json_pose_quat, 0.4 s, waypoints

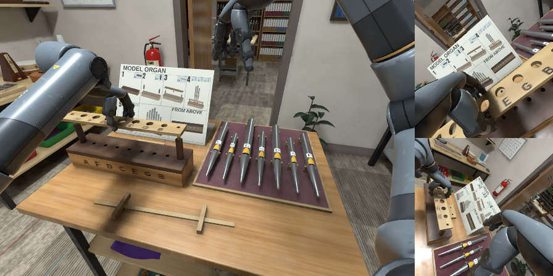R 522 -283 379, 0 -1 -100, 100 -1 0, 96, tips 17 -13 122, 29 106 123, 6 107 125, -18 107 121. L 731 -33 185, 0 0 -100, -76 65 -1, 50, tips 18 -13 124, 27 -80 125, 6 -79 125, -14 -43 57. Base. Head -25 33. Camera 131 -38 472, 76 -36 -54, -43 -90 0
{"right": {"position": [0.522, -0.283, 0.379], "rotation": [0.001, 0.709, 0.705, -0.004], "gripper": 0.096, "thumb": [0.017, -0.013, 0.122], "index": [0.029, 0.106, 0.123], "middle": [0.006, 0.107, 0.125], "ring": [-0.018, 0.107, 0.121]}, "left": {"position": [0.731, -0.033, 0.185], "rotation": [0.001, -0.421, 0.907, -0.003], "gripper": 0.050, "thumb": [0.018, -0.013, 0.124], "index": [0.027, -0.080, 0.125], "middle": [0.006, -0.079, 0.125], "ring": [-0.014, -0.043, 0.057]}, "base": [0.000, 0.000, 0.000], "head": [-0.441, 0.572]}

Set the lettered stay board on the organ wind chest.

{"right": {"position": [0.522, -0.284, 0.379]}, "left": {"position": [0.732, -0.032, 0.176], "rotation": [0.007, -0.423, 0.906, -0.003], "gripper": 0.035, "thumb": [0.020, -0.043, 0.117], "index": [0.026, -0.064, 0.123], "middle": [0.006, -0.064, 0.121], "ring": [-0.013, -0.043, 0.057]}, "head": [-0.438, 0.574]}
